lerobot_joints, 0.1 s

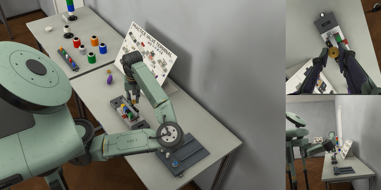R joints 36 104 -63 122 -64 104 -158, 543 172 162, 0 1 -100, -94 34 0, 23. Torso joints 585. Base. Camera 152 -645 1115, 33 62 -71, 88 -47 1
{"j1.pos": 35.6, "j2.pos": 103.7, "j3.pos": -63.5, "j4.pos": 121.6, "j5.pos": -64.0, "j6.pos": 103.9, "j7.pos": -157.6, "grip.pos": 19, "t1.pos": 584.7, "forward.pos": 0.0, "left.pos": 0.0, "turn_left.pos": 0.0}

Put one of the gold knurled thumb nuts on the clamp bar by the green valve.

{"j1.pos": 39.3, "j2.pos": 99.9, "j3.pos": -65.2, "j4.pos": 125.3, "j5.pos": -67.0, "j6.pos": 103.8, "j7.pos": -165.1, "grip.pos": 0, "t1.pos": 584.5, "forward.pos": -0.1, "left.pos": 0.1, "turn_left.pos": 0.0}
